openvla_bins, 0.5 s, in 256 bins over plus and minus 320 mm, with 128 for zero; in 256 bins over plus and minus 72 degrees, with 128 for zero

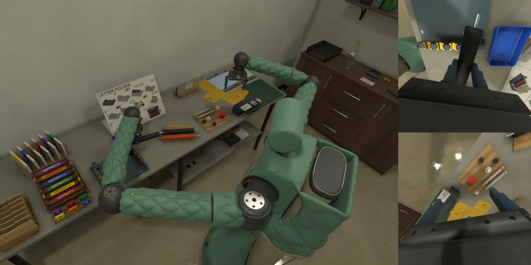R 233 -295 1613, -9 69 72, -99 -1 -11, 110. L -377 46 1463, -9 69 72, -48 -66 57, 32. Base. Camera 2052, 9 -68 -72

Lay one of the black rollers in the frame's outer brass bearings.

128 128 128 128 128 128 255 98 151 100 129 119 119 2 128 128 128
